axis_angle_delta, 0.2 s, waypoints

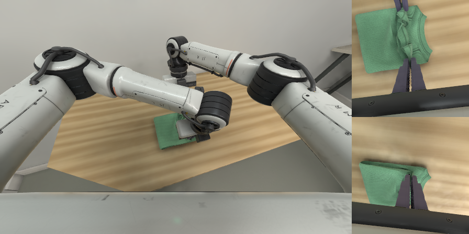R 498 -24 834, -28 -7 -96, 24 -97 0, 4. L 362 -59 835, 27 7 -96, 25 -97 0, 5. Base. Head 0 54. Camera 143 0 1265, 59 0 -81, 0 -100 0

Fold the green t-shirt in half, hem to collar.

right position: 0.1 -0.5 -0.7; gripper: 0.3
left position: 0.2 -0.5 -0.8; rotation: -0.15 -0.29 -0.94 0.1; gripper: 0.3
base: 0.0 0.0 0.0
head: 0.1 0.0
